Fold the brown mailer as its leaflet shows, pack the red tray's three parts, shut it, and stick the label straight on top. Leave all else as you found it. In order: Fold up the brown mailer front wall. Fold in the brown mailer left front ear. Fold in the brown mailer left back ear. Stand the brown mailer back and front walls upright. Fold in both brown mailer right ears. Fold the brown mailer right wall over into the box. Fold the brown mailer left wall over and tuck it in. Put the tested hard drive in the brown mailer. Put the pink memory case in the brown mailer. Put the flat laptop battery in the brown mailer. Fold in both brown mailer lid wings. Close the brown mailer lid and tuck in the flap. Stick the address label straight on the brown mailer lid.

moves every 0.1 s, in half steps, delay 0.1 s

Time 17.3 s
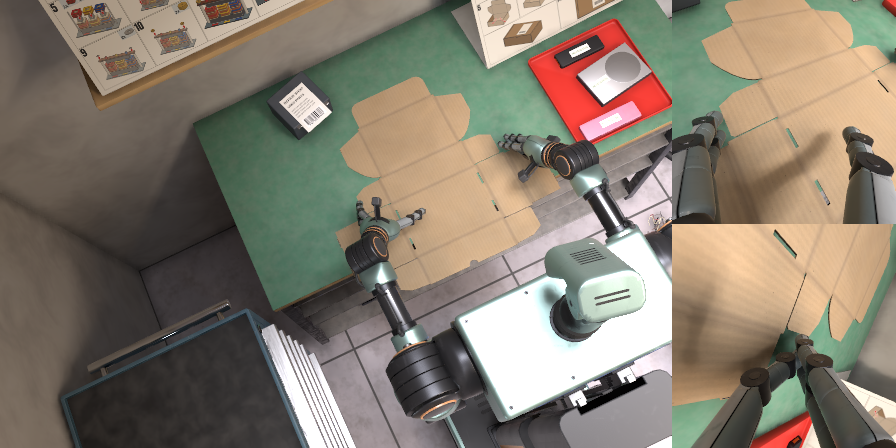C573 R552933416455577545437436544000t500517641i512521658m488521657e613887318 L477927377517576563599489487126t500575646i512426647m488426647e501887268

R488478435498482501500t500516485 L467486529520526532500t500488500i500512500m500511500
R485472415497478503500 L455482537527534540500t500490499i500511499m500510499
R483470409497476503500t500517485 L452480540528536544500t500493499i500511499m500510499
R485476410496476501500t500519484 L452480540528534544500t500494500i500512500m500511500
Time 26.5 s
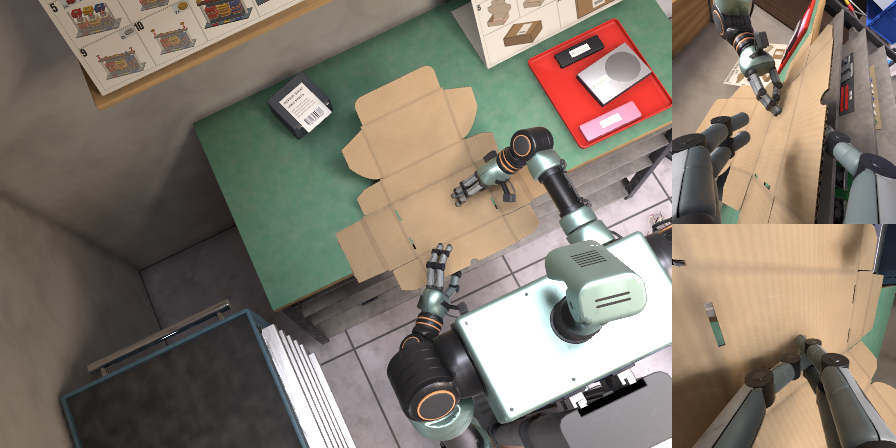C573 R523937388442578478428438470000t500523638i512520655m488519656e591886330 L512931347533514593536590474076t500547646i512454646m488454647e519877235

Rt500509493i500483497m500482495 L482428537486498488500
Rt500509492i500482497m500481495 L471440557480496481500
Rt500512489i500481497m500480495 L463460570473492475500t500493500
Rt500508493i500480496m500479495 L458482575469488468500t500491500
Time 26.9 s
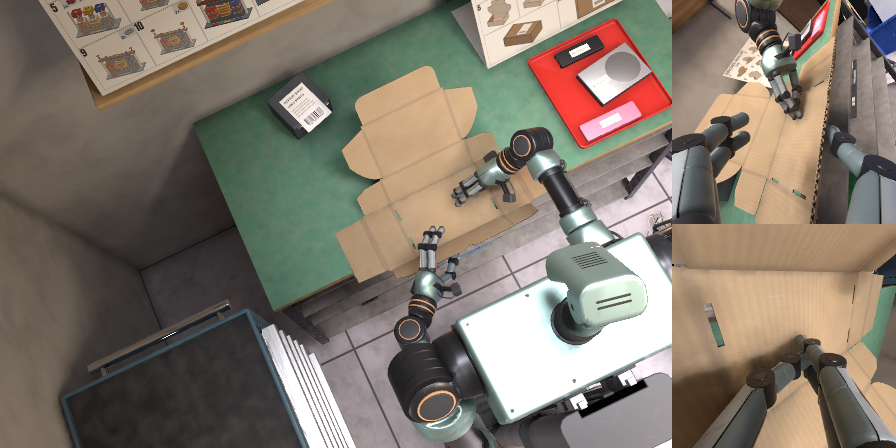C573 R523937388442578478428438470000t500523639i512520656m488519655e591886330 L508918355533523592544582464082t500553645i512454646m488454647e522876235

Rt500510491m500478495 L458502574467486462500t500490500
Rt500511491i500478495m500477495 L459514565467484462500t500490500
Rt500510492i500477494m500476495 L461500545471486465500t500490500
Rt500512490i500477493 L462464520478494469500t500490500
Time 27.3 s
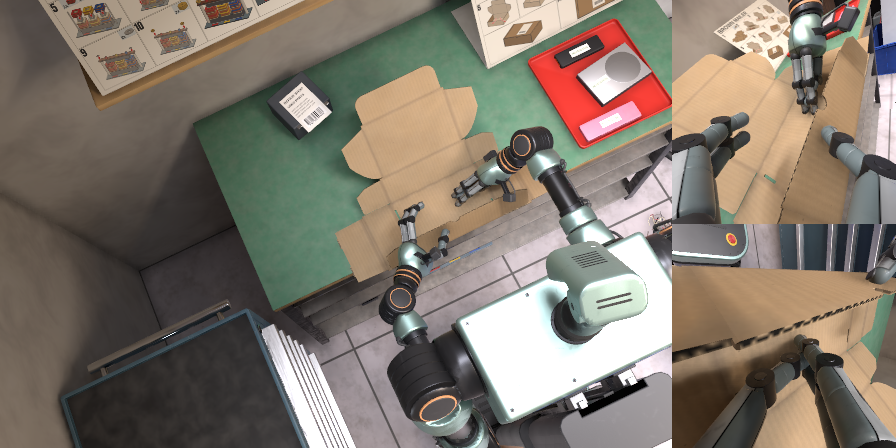C573 R523937388442578478428438470000t500522639i512519656m488518656e591886330 L500918368532535588567557452078t500549645i512454646m488454647e516882246

Rt500509493i500476493m500475494 L469450501489502478500
Rt500510492i500475493m500476494 L482470497495502489500t500494501
Ri500474493m500477494 Lt500503501
Rt500512491i500475494 Lt500506500
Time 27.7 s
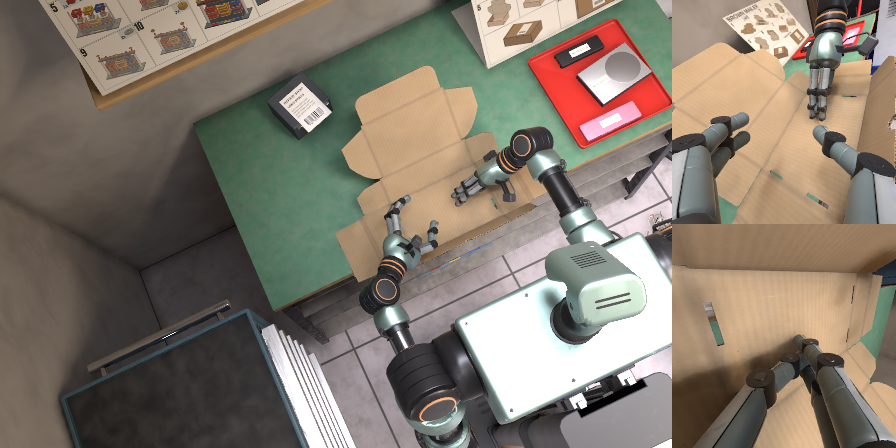C573 R523937388442578478428438470000t500521640i512518656m488518657e591886330 L495911368537538585574544449070t500541645i512454646m488454647e507884247

Ri500476495m500478493
Rt500511492i500477495m500478494
Rt500511491i500477495
Rt500511490m500477494 L497502503
Rt500510491i500476495m500477495
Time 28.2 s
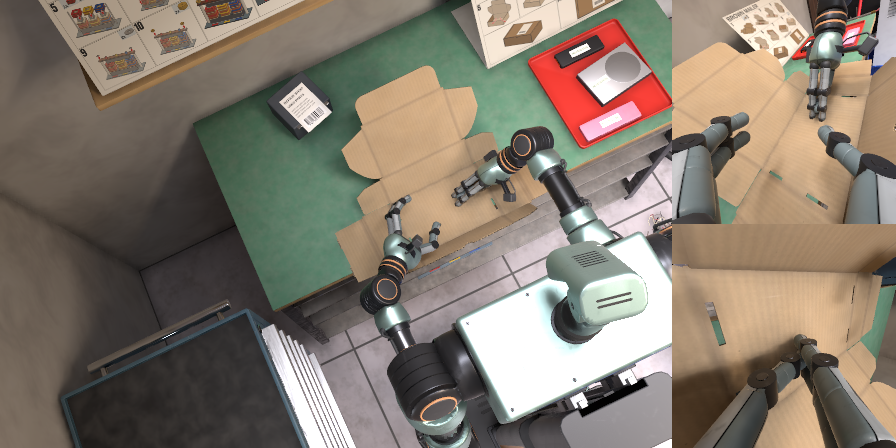C573 R523937388442578478428438470000t500522640i512519657m488518656e591886330 L495911369537538585574544449076t500547645i512454646m488454647e507884247

L497500505
Ri500474494m500478496
Ri500473493
Rt500511492i500472491m500477495 L499500496
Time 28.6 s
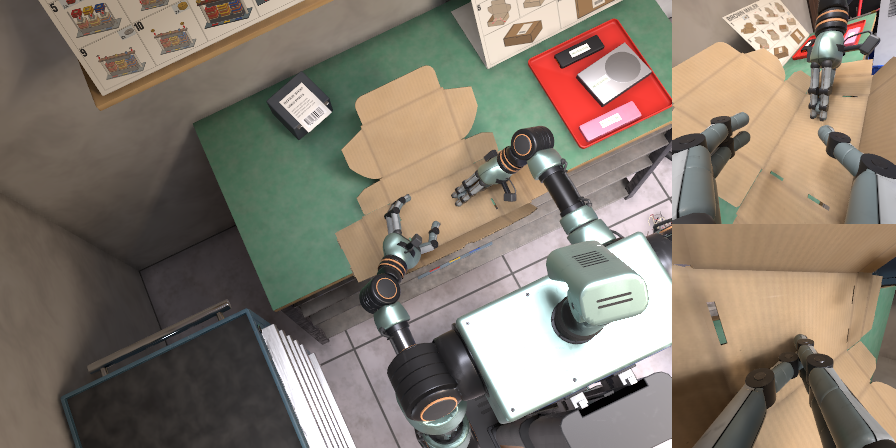C573 R523937388442578478428438470000t500520641i512519657m488519657e591886330 L495911369537538585574544449076t500547645i512454646m488454647e506884248

Rt500512491i500471491m500476494 L492502461
Rt500512492m500475494 L485504417
Ri500468490m500474493 L484508392
Rt500511493m500474492 L483510395
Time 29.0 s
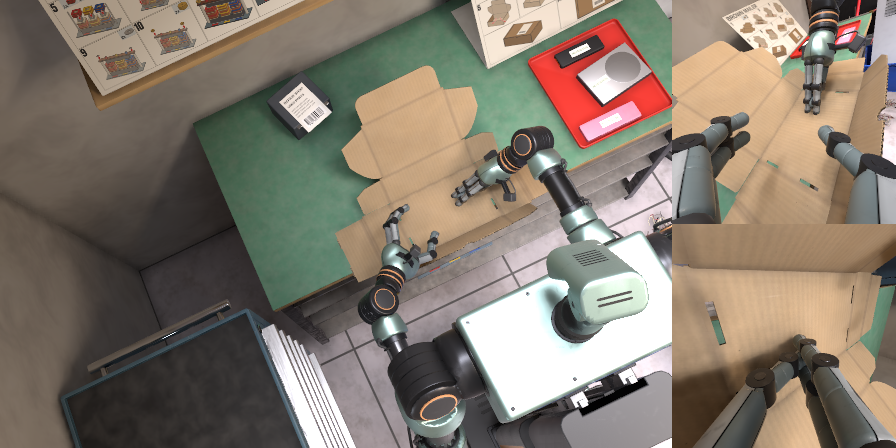C573 R523937388442578477428437470000t500521641i512518657m488518657e591886330 L493911360537538585574544448076t500547645i512454646m488454647e502881238

Ri500468490m500473491 L469534419495498504500
Ri500468491m500472491 L457560455486498510500
Ri500468491m500472491 L447580485480498517500
Rt500513489i500470492m500469490 L445582504478500517500
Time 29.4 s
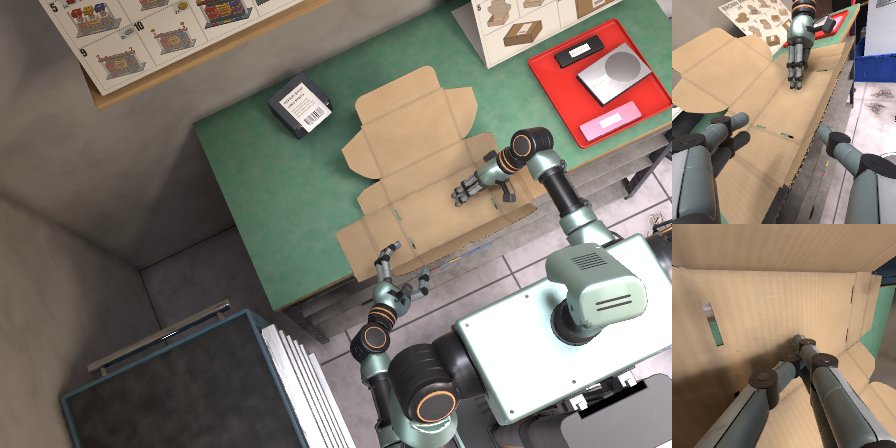C573 R523937388442578478428438470000t500521641i512517657m488517656e591886330 L487919342535543583573544447076t500547645i512454646m488454647e489872221

Rt500512490 L449546524476502511500
Rt500509492i500469491m500470491 L453500539476504503500
Rt500511491i500468490 L462476555475506495500
Rt500512492i500467489 L476474564474510491500
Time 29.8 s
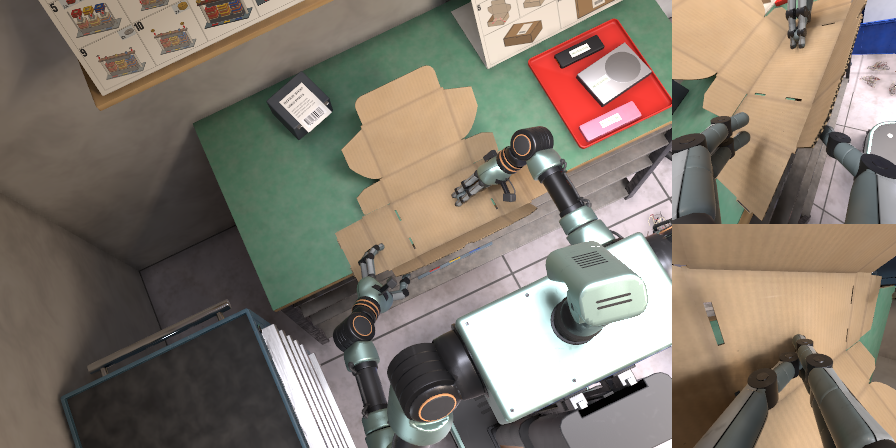C573 R523937388442578478428438470000t500520641i512518657m488517657e591886330 L476928346532558575568540439076t500547645i512454646m488454647e482876229

Rt500512491i500467489m500471492 L494476569472512490500
Ri500467489m500471492 L512482565474514489500
Rt500511491i500465488 L531486560475518487500
Rm500471492 L545490553477522486500t500498501
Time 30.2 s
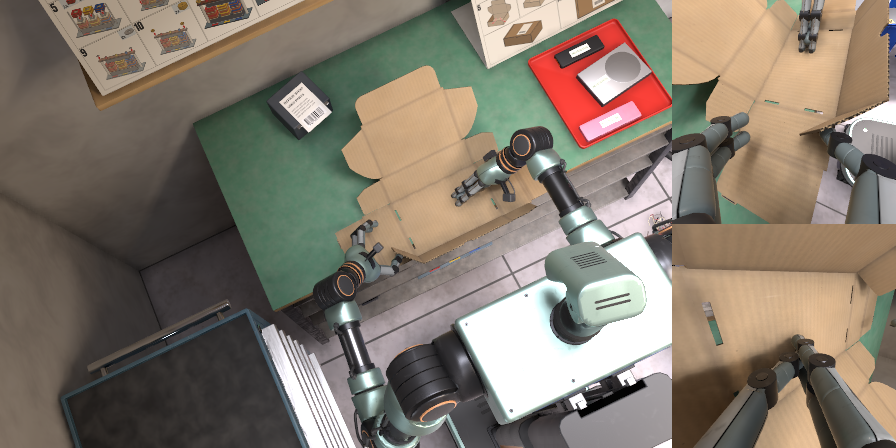C573 R523937388442578478428438470000t500520642i512517657m488516657e591886330 L474924358542568560565523428077t500549645i512454646m488454647e478883250

Rt500514488i500464488m500471491 L553498538481522487500
Rt500512491m500470490 L556504527483520486500
Ri500463488 L555514515484516488500t500499500
Rt500512491m500469489 L552518507485512492500
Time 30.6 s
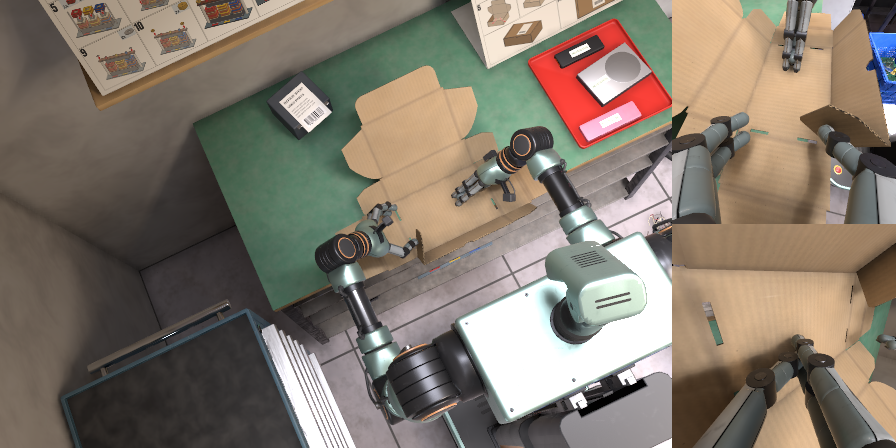C573 R523937388442578478428437470000t500520641i512516657m488516657e591886330 L485923366557571542554506416076t500547646i512454646m488454647e484887270

Rt500513490m500467489 L546522499486508496500
Ri500463486m500466488 L536522493487506500500
Rt500514490i500462485m500465487 L494514494492502502500t500501500
Rt500511493 L447504497498500501500
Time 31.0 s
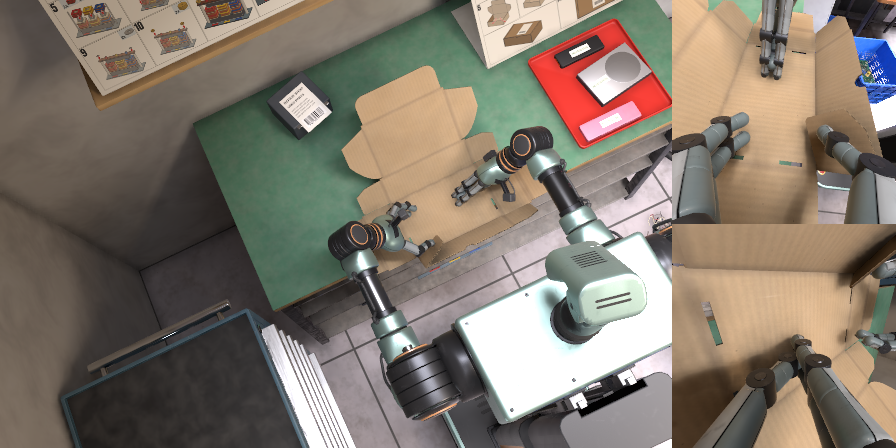C573 R523937388442578477428437470000t500520642i512516657m488515657e591886330 L495928366562572530548495412075t500546646i512454646m488454647e492887276

Rt500512491i500462484m500464487 L418498500502500499500t500502500
Ri500459482m500464487 L415496501504498499500
Rt500513490i500459482m500464487 L417494502
Rt500510491i500460483 L419494502504498499500
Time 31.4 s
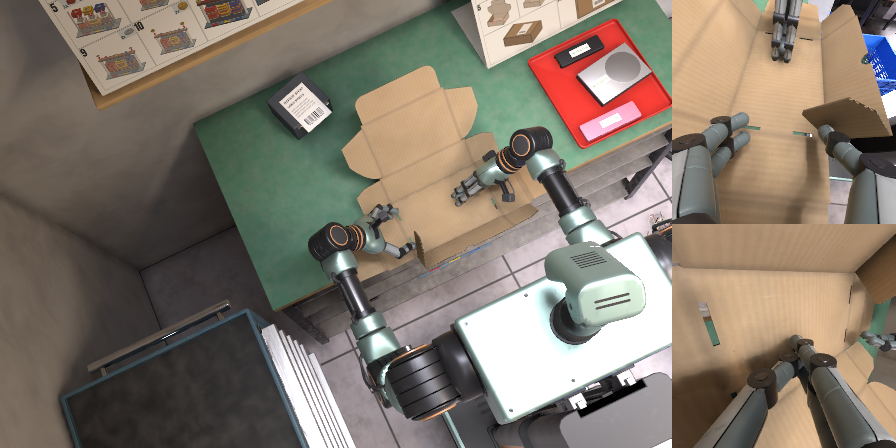C573 R522936388441578477428437470000t500520642i512514656m488514656e591886330 L481928365562572531548496413076t500547646i512454646m488454647e479885276

L421496501
Rm500463487 L420498504
Rt500511490m500463486 L427516528502500501500
Rt500515487i500461484 L437536555
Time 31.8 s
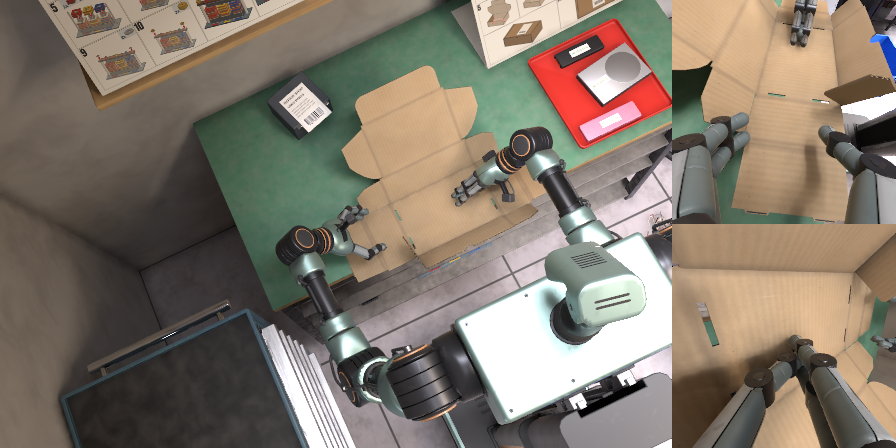C573 R522936388441578478428437470000t500519641i512513656m488513657e591886330 L464927365563571533549497413076t500547646i512454646m488454647e466881277

Rt500514490i500461484m500463484 L470534559500500500500
Rt500515490i500461484 L502522549
Rt500512492i500460484m500464483 L529510533
Rt500512491 L544500520
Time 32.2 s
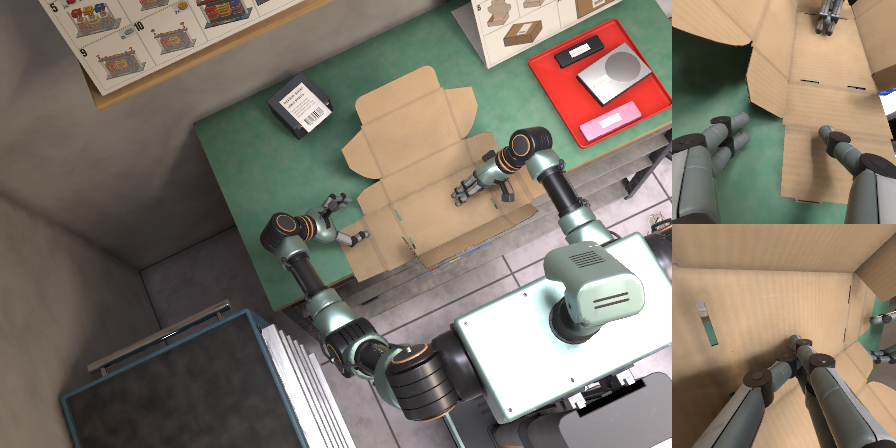C573 R522936388441578477428437470000t500519641i512513656m488513656e591886330 L456933375563570533549497413076t500547646i512454646m488454647e462876291

Rt500514489m500463484 L542488494
Rt500516487i500460485 L535474471
Rt500514489i500461484m500464486 L535472462
Rt500513490m500463485 L541474464
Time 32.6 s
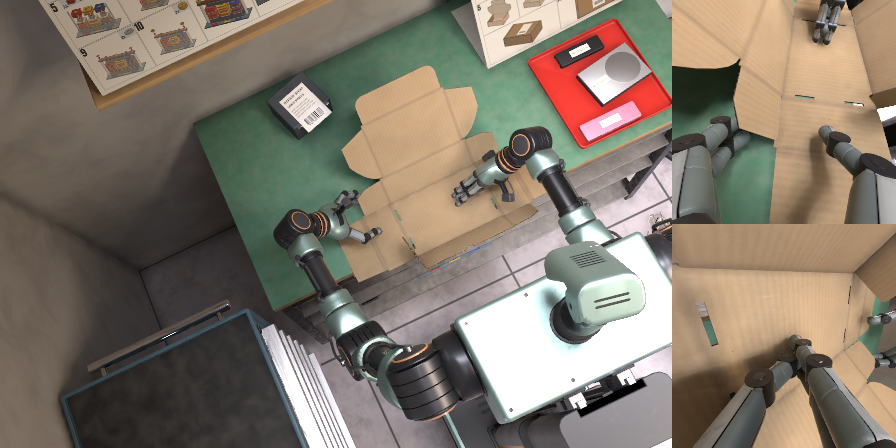C573 R522936388441578477428437470000t500519641i512514657m488513656e591886330 L464931375562571533549498413077t500547646i512453646m488454647e467880288

Rt500512491i500460483m500463486 L546480478
Rt500515489i500462483m500462485 L550480487i500502501
Rt500513491 L553484503
Ri500461482m500462485 L555490517i500503501
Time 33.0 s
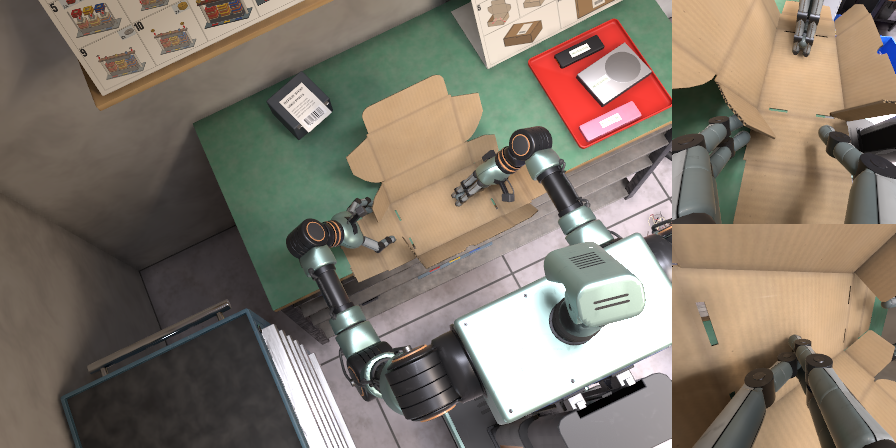C573 R522936388441578477428437470000t500519642i512513656m488513656e591886330 L472926369562571534549498413077t500547646i512453646m488454647e472883279

Rt500513490i500460481 L550496529
Rt500515487 L546502534i500502500
Rt500514490i500460482m500463485 L536508535
Rt500515488 L529514535i500501499
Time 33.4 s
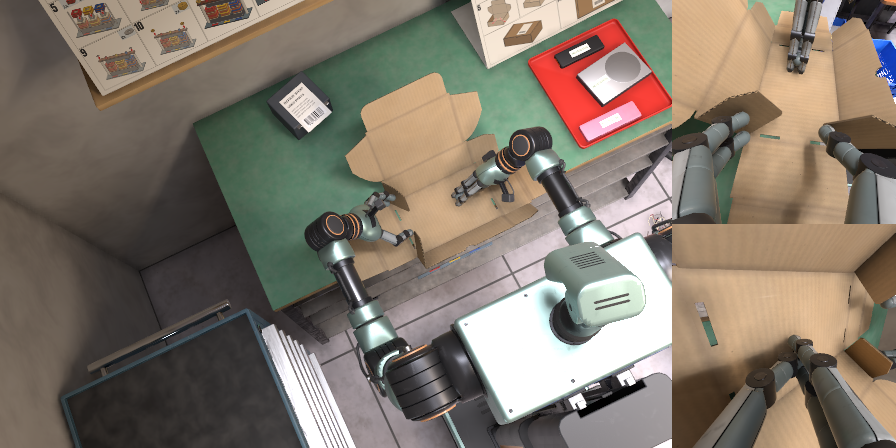C573 R522936388441578478428437470000t500519642i512513656m488513656e591886330 L483925373562571533549498413076t500547646i512455647m488454647e481885282

Rt500514491m500462484 L521520533
Rt500512492i500461483m500462483 L517518528
Rm500462482 L516486510501504504500i500499500
Rt500514490i500461484m500461480 L517446488502508506500i500498500
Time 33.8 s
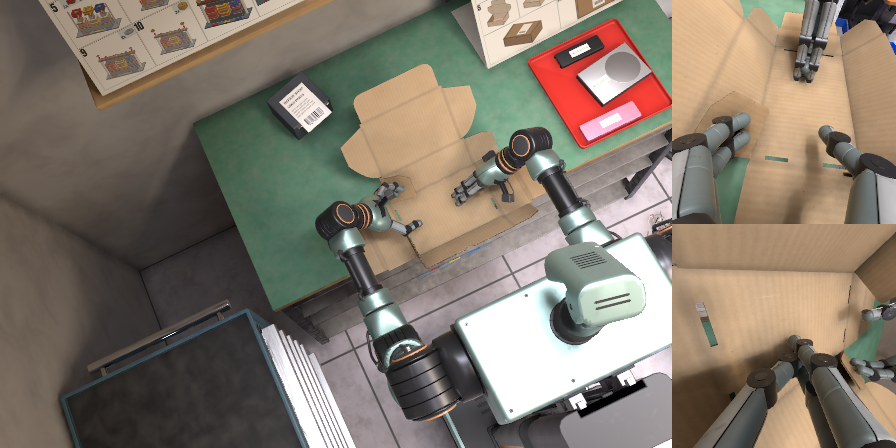C573 R522936388441578478428437470000t500519642i512513656m488512656e591886330 L487928379563571533549498413075t500547646i512456646m488455646e485884288

Rt500512492m500460480 L518426476502510508500
Rt500513490i500461485m500461481 L517424474504512507500
Rt500511491i500460484m500460482 L512452484
Rt500512491i500460483m500461482 L505482496
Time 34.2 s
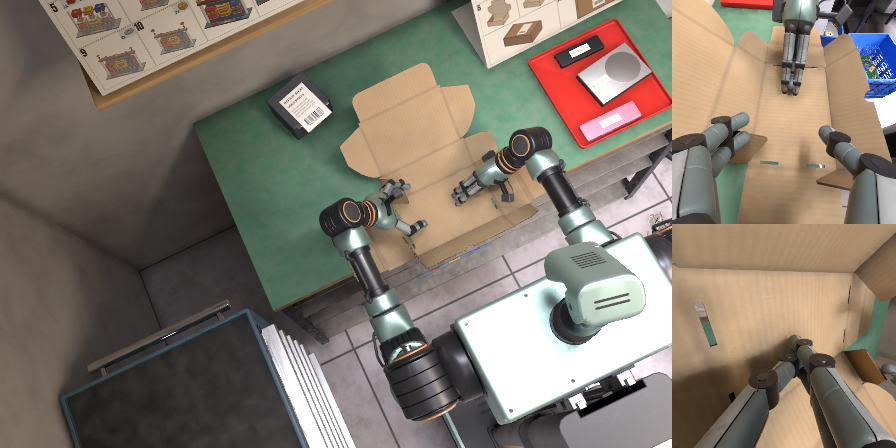C573 R522936388441578477428437470000t500520642i512513656m488512655e591886330 L491914375561573531543502410076t500548646i512454646m488454647e488885286

Rt500513491i500459482m500461483
Rt500511493i500459481m500461484
Rt500514490i500460482m500462484 L501500502
Rt500513490i500459481m500463485
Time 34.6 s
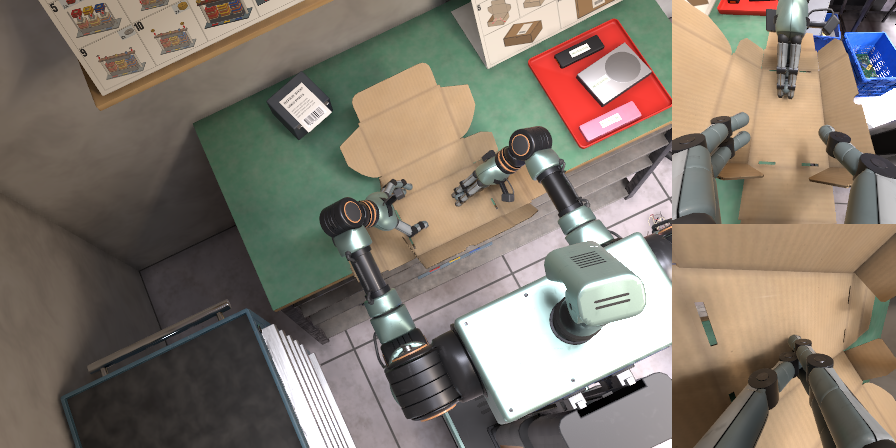C573 R522936388441578477428437470000t500520643i512513656m488512656e591885330 L491912374561573531542503409076t500548646i512454646m488454647e488885286

Rm500462485
Rt500512490 L499500502t500502500i500497500m500497500
Rt500515487 L472500490501500496500t500511500i500489500m500489500
Rt500511491m500462485 L437498471501500491500t500518500i500481500m500481500
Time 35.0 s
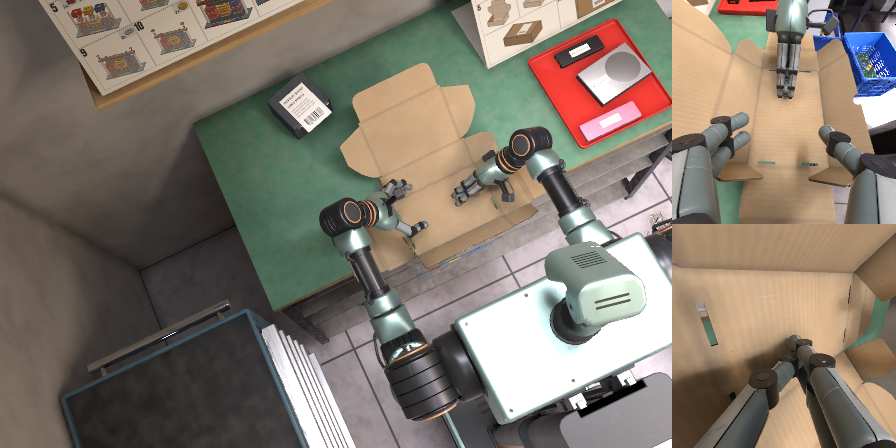C573 R522936388441578477428437470000t500520642i512513656m488512656e591886330 L491912374561573530542503409077t500548646i512454646m488454647e488885286

Rt500513491i500458481m500463485 L415496461503500489500t500525499i500475500m500475500
Rt500513491m500463484 L412498458504500486500t500517500i500482500
L431520467504500484500
Rt500514491i500458482m500462482 L451548477505500484500t500503500
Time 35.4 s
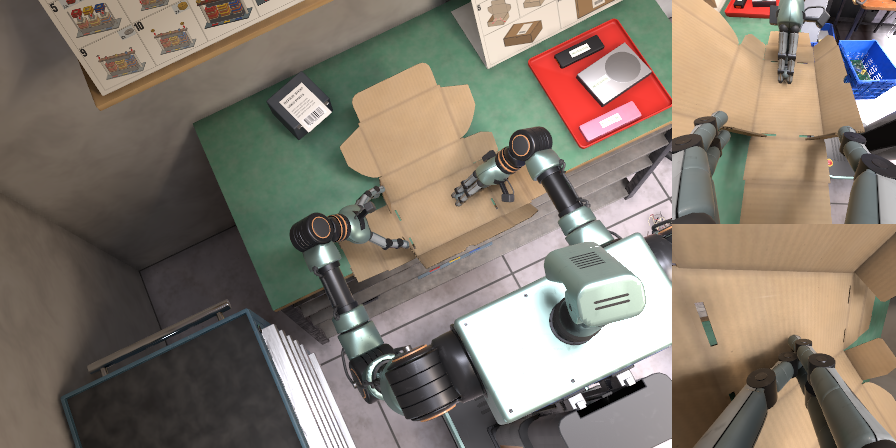C573 R522936388441578478428437470000t500519642i512512656m488512656e591886330 L476911366567567532542501409126t500572646i512428647m488428647e470883277

Rt500512492m500461481 L478574490505500484500
Rt500515489 L496588499506498486500
Rt500515487m500461482 L505564503503498491500
Rt500513490i500459482m500462483 L505526503501500498500
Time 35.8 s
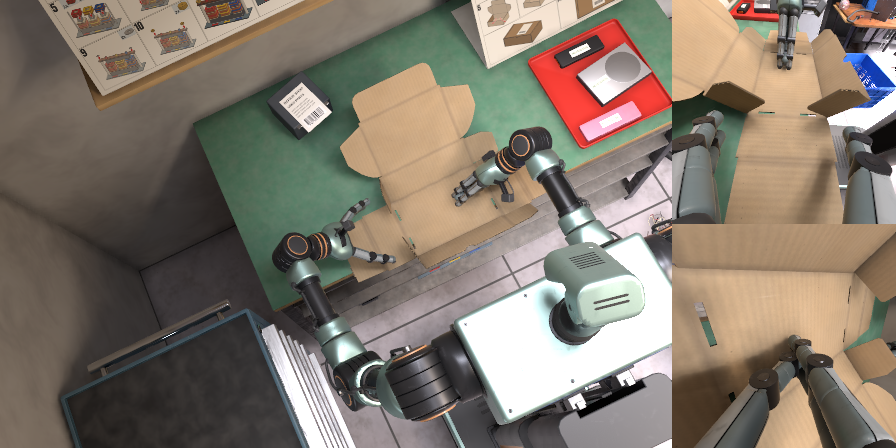C573 R522936388441578477428437470000t500520643i512512656m488512655e591886330 L469925363574557535542500409126t500575646i512426647m488426647e465881275

Rt500512491
Rt500514490i500459481m500462484
Rt500513491
Rt500511493i500459480m500462485
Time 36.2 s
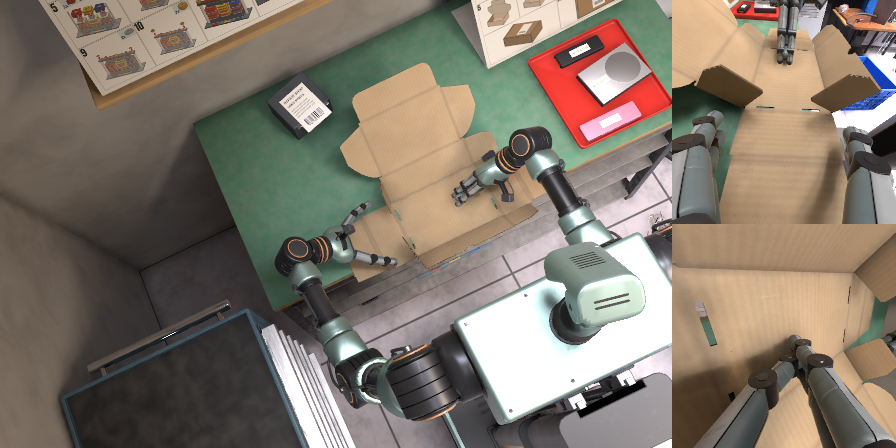C573 R522936388441578477428437470000t500520642i512512656m488512656e591885330 L470928363575556535542500409126t500576646i512426647m488426647e466881276

Rt500512491 L503500503
Ri500459480 L504500505
Ri500459481m500462485
Rt500511493i500460481m500462483 L503498503
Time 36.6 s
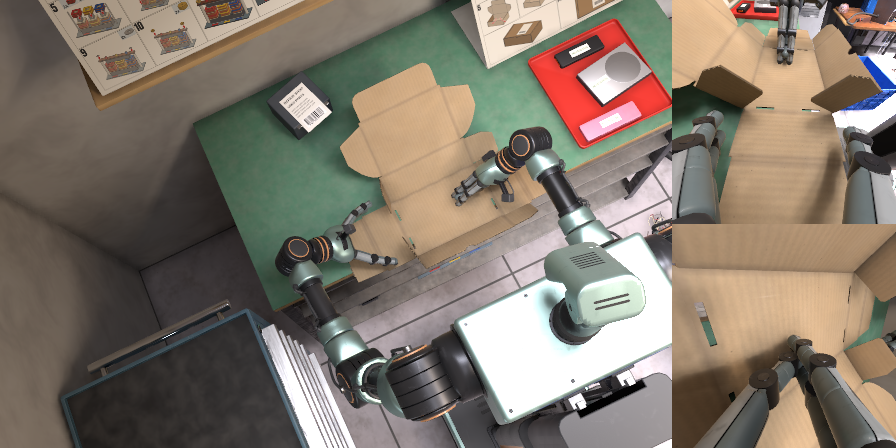C573 R522936388441578478428437470000t500519643i512512656m488512656e591886330 L470928363575556535542500409126t500576646i512426647m488426647e466881276

Rt500514491i500460482m500461482
Rt500512493
Rt500514491i500460483m500462481 Lt500500499i500499499m500499499
Rm500461481 Lt500507496i500493497m500493497
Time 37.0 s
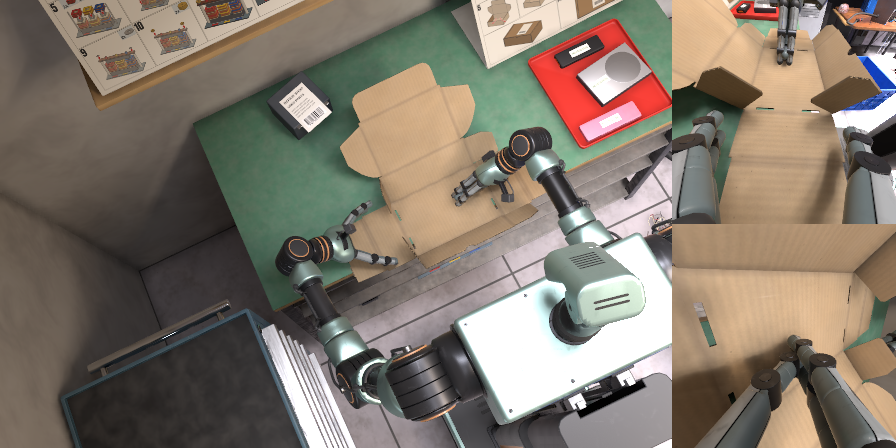C573 R522936388441578478428437470000t500520643i512512656m488512656e591886330 L470928363575556535542500409126t500575646i512426647m488426647e466881276

Rt500514490 Lt500516489i500483490m500483490
Rt500513490m500461482 Lt500523484i500476485m500476485
Rt500513491i500459482m500462483 Lt500520484i500478485m500479485
Ri500459481m500462484
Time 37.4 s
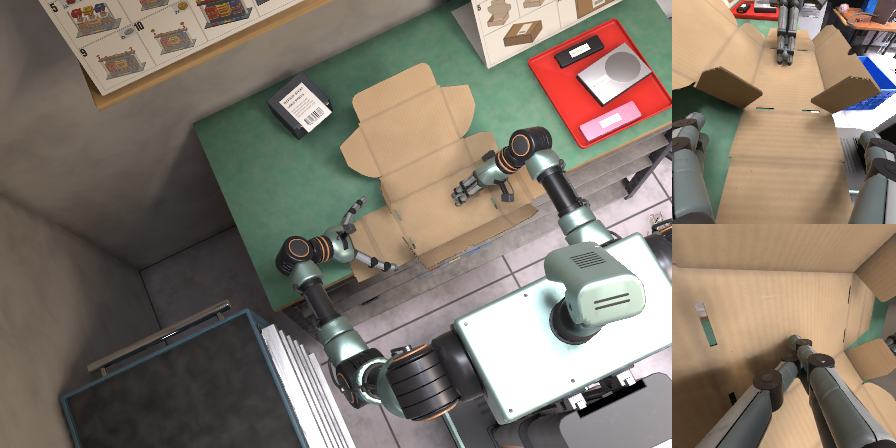C573 R522936388441578477428437470000t500520643i512513656m488512655e591886330 L470928363575556535542500409126t500593634i512407636m488407636e466881276

hold
Ri500459480m500462485
Rt500511493
Rt500510494i500460481 L504508513502502499500
Rt500510494i500461482m500462484 L508522539506506494500
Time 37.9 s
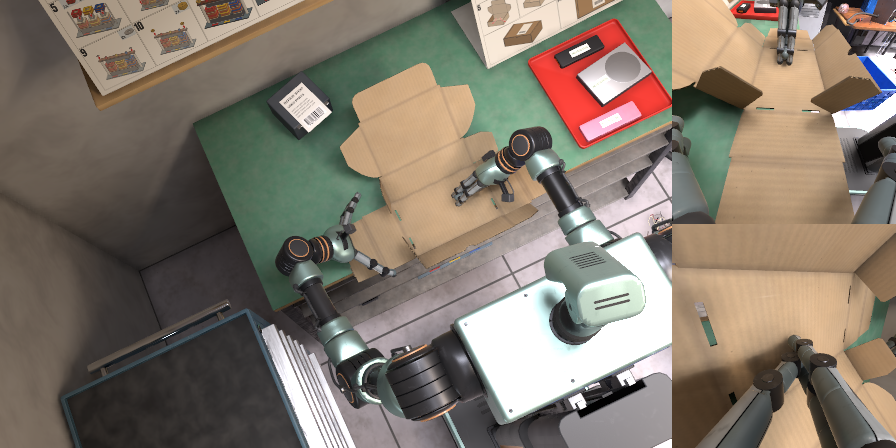C573 R522936388441578477428437470000t500520643i512512656m488512656e591886330 L470928363575556535542500409126t500602626i512398629m488399629e466881276

Rt500513491m500462483 L519532561509510489500
Rt500514491i500461483 L533532567509510489500
Rm500462482 L547526551507508489500
Rt500514491i500461484m500462481 L556516520505506488500
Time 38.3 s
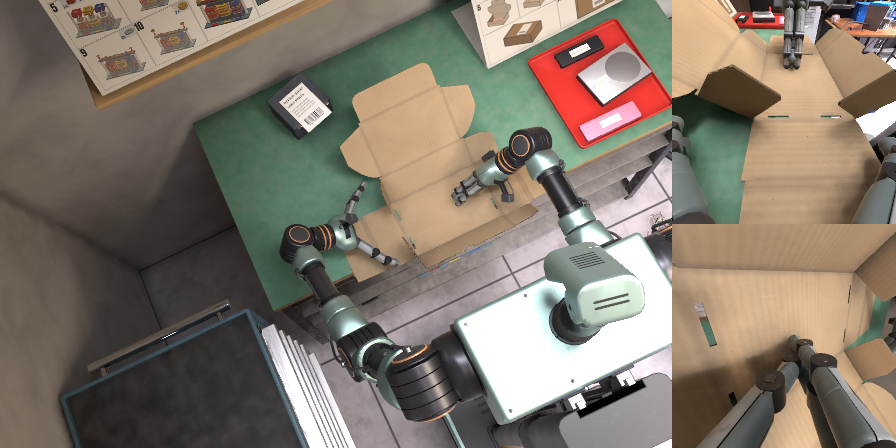C573 R522936388441578478428437470000t500520644i512512656m488512656e591886330 L474934373581549534537503407126t500602626i512398629m488399629e467879291

Rt500513492i500461484 L559510488505502488500
Ri500461484m500463482 L550504458505500488500
Rt500510493i500460482m500463482 L541502450508496485500
Rt500512492m500464482 L533502471509488481500i500502502
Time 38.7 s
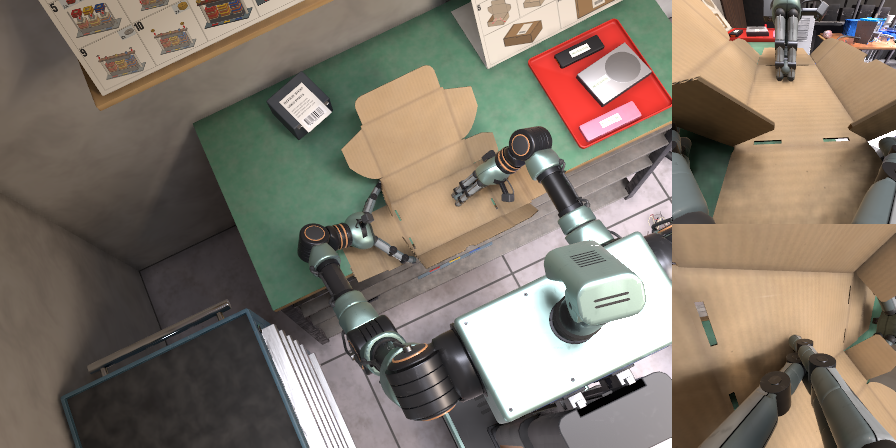C573 R522936388441578477428437470000t500521643i512513656m488513655e591886330 L485936372585540533535503406126t500602626i512396627m488399629e472881290

Rt500510493i500461482m500464483 L525502492507484481500i500503502
Rt500511492i500462482m500476491 L513502502505490488500i500504503
Ri500463482m500494498
Rt500512492i500463482m500499500
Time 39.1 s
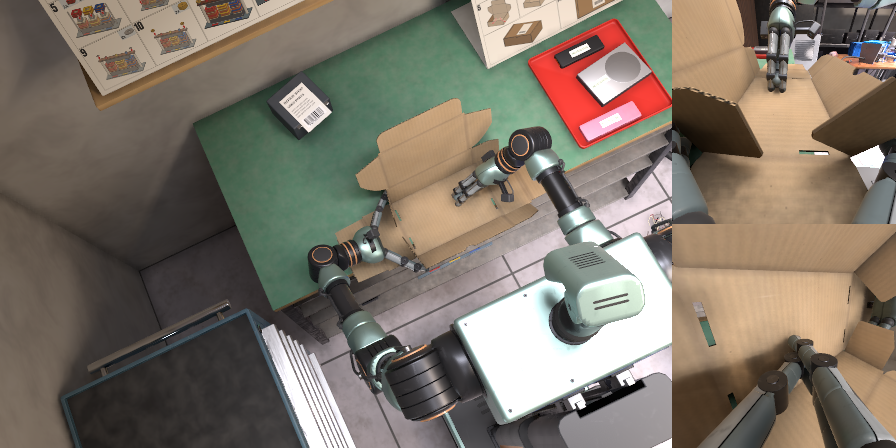C573 R522936388441578477428437470000t500521643i512513656m488512654e591885330 L489936368586528543543504410126t500602626i512397628m488399629e476883283

Rt500511492i500463482m500499501
Ri500463482m500498501 L502498501498502501500t500493506i500501501m500508505
Rt500510493i500462483m500498501 L497492505498502499500t500488510i500500501m500513508
Ri500463484 L494488508497502497500t500488510i500500501m500513508
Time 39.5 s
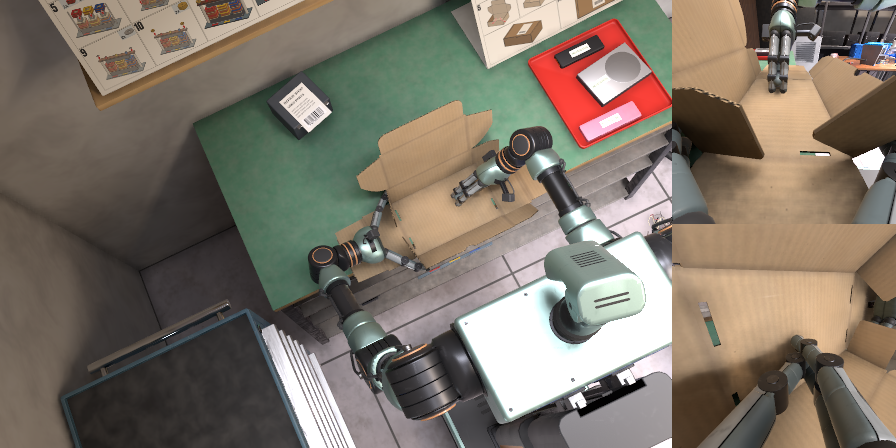C573 R522937388442578477428437471000t500524642i512516655m488517656e591886330 L489936368586527543544504410126t500601627i512398629m488400630e476883283

Ri500463485 L490486509496502495500t500501500i500501501m500507505
Ri500464486m500495499 L492486509496502495500t500498501i500506505m500499500
Ri500465487m500494498 L496488507498500494500t500492504i500508506m500503502
Ri500466488m500492497 L499490504498500494500t500484508i500511507m500507503
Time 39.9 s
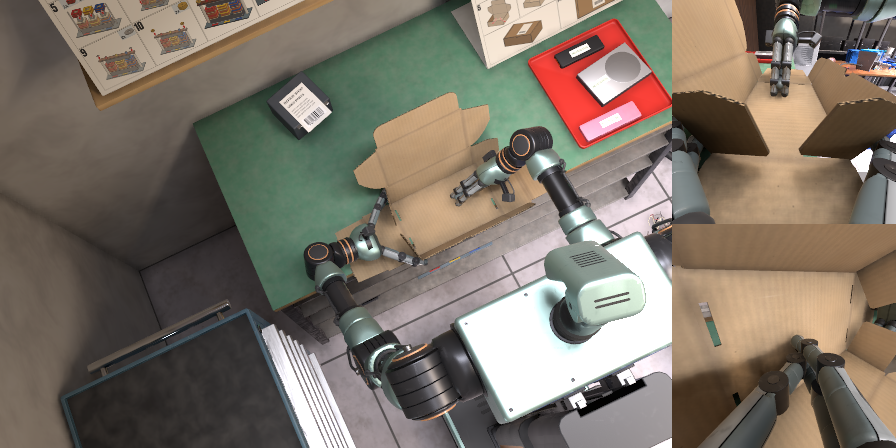C573 R523937388442578477428437471000t500524642i512516655m488519657e591886330 L488933369588525541543500410126t500596632i512398630m488409636e474882285

Rt500510493i500467489 L501492502498500494500i500509506m500510505
Rt500509493i500468489m500496499 L501490502498500494500t500487507i500509505m500511505
Ri500469489 L501490502500498494500m500511504
Ri500469489 L501492502500498494500i500506503m500512505
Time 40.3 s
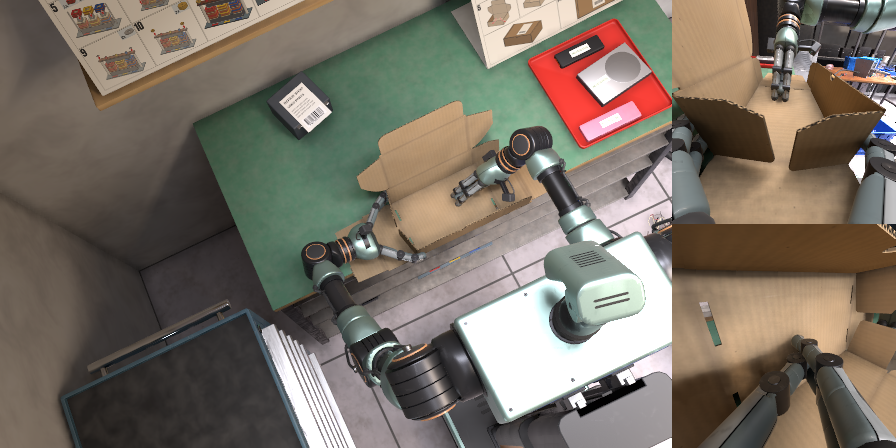C573 R523937388442578477428437471000t500525641i512517656m488518656e591886330 L487932369588522541543497410126t500584638i512407636m488414639e473882286

Rt500510493i500470489m500496500 Lt500490505i500511504m500513506
Rt500509494i500471489 Li500509504
Rm500496501 Li500507503m500512506
Ri500472490m500496501 L503496503i500504502
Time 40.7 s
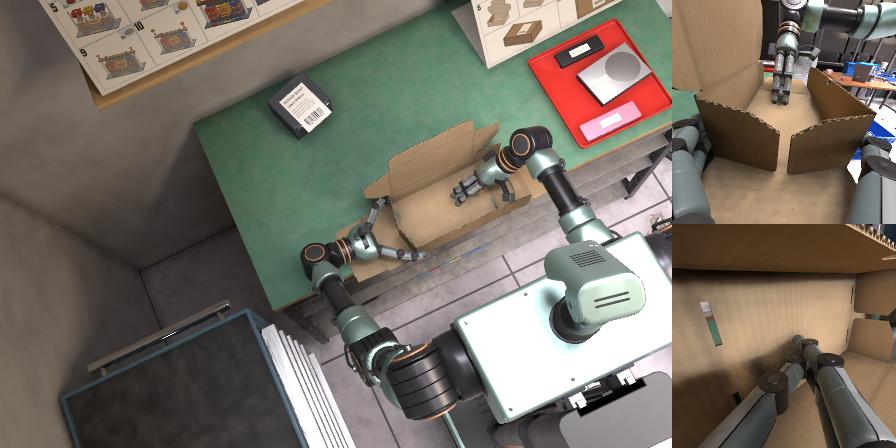C573 R523937388442578477428438471000t500525641i512517656m488519656e591886330 L487931369589519542543496410126t500582640i512418640m488418641e473882286

Ri500473490m500496500 Lt500491505i500504502m500512506
Rt500508494i500474491m500492498 Li500505502m500513506
R511512497498504492500i500475492m500490497 L503498503t500490505i500506503
R519484500491512492500t500509493i500476493 L505500503t500489505i500507503m500515506
